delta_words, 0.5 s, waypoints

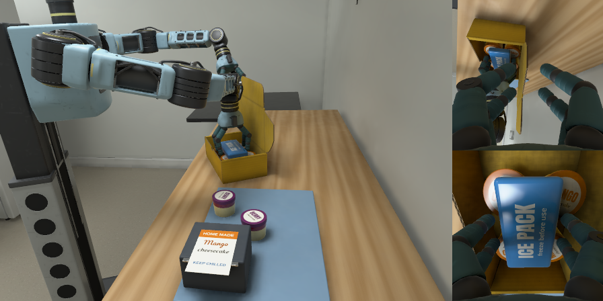R -3 404 1002, 0 100 0, 96 -1 28, 81, tips 19 -48 131, 19 49 131, -19 49 131, -19 -47 131. L 15 243 1215, 23 83 -51, 91 0 41, 30, tips 19 23 131, 19 -23 132, -19 -23 131, -19 23 131. Base. Camera 474, -2 38 92, 100 6 0

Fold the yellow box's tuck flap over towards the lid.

R left 2 up 44 near 6 tipaway 2 tipleft 1 close 1t500500500i500499500m500499500r500499500 L right 0t500500500i500499500m500500500r500500500 B500500500
